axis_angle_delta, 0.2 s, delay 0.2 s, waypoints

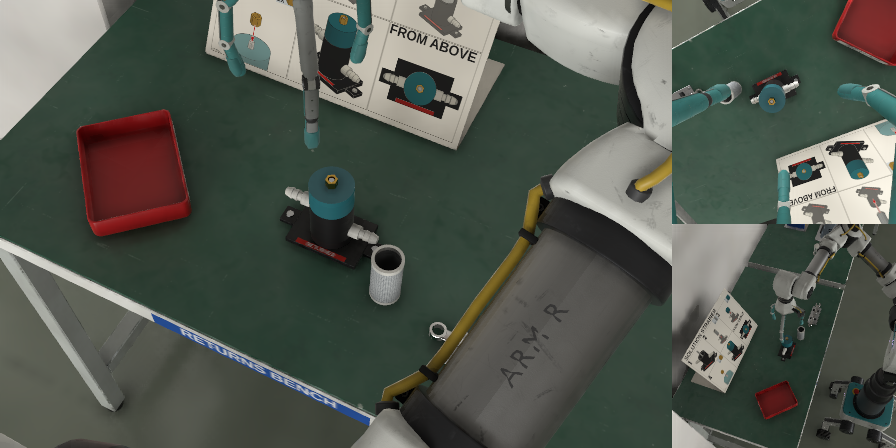R 526 34 268, 0 0 -100, 81 58 0, 130, tips 0 -71 200, 62 36 200, -62 36 200. Base. Camera 39 -253 845, 50 26 -83, 45 -89 0

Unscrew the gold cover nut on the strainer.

position: 0.0 -2.2 -4.0; rotation: 0.00 0.00 -1.00 51.9; gripper: 9.5; thumb: 0.0 1.8 0.0; index: -1.7 -1.0 0.0; middle: 1.7 -0.9 0.0
base: 0.0 0.0 0.0
